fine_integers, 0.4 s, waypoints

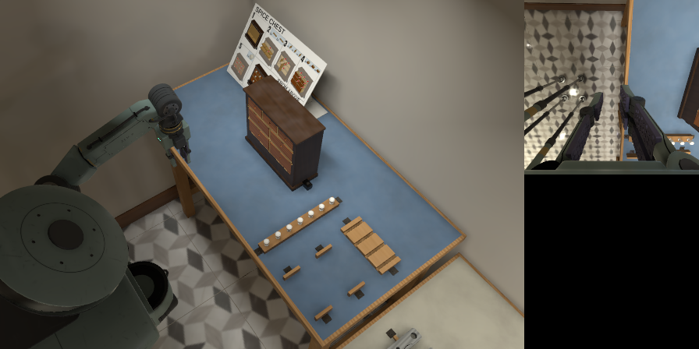R 510 340 217, 1 1 -100, 100 0 1, 27. Base. Camera 217 -504 1339, 34 47 -82, 81 -58 0
50974,33987,21704,-22166,-22231,-209,2745,0,0,0

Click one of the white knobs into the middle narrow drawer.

56325,18785,16637,-22210,-22279,-139,2745,5,-7,0
